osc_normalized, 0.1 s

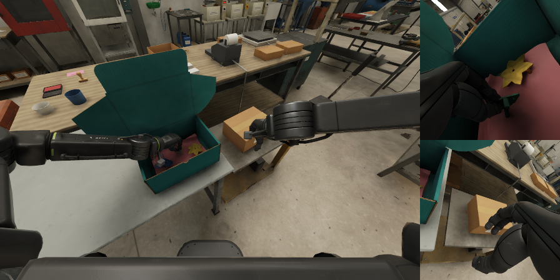R 430 -150 212, 0 -1 -100, 100 0 0, 45, tips 13 10 104, 20 68 105, 5 68 105, -8 34 56, -18 33 50. L 518 145 57, 24 -13 -96, -73 63 -27, 1, tips 13 -30 105, 20 -42 106, 6 -46 105, -9 -36 47, -18 -35 43. Base. Head 0 50. Camera 131 0 576, 64 0 -77, 0 -100 0

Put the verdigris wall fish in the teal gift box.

[0.000, 0.000, 0.000, 0.000, 0.000, 0.000, -0.12, 0.000, 0.000, 0.000, 0.000, 0.000, 0.000, 0.000, 0.000, 0.000, 0.000, 0.000, 0.000, 0.000, 0.000, 0.000, -0.012, 0.011, -0.005, 0.011, 0.011, 0.000, 0.78, -0.001, 0.030, 0.001, 0.001, -0.027, -0.003, -0.004, -0.023, -0.001, 0.000, 0.000, 0.000, 0.000, 0.000, 0.000, 0.000, 0.000, 0.000, 0.000, 0.000]
